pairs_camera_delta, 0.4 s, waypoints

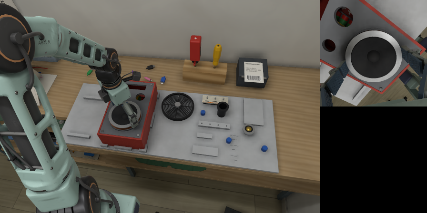R -134 26 898, 9 57 82, 63 60 -49, 119. Base. Camera 862, -9 -56 -82

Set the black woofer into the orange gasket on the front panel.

position x=+0 y=+2 z=+4 rotation rx=+0.2 ry=+0.0 rz=+0.0 grip=-9 | base forward=+0 left=+0 turn_left=+0.0
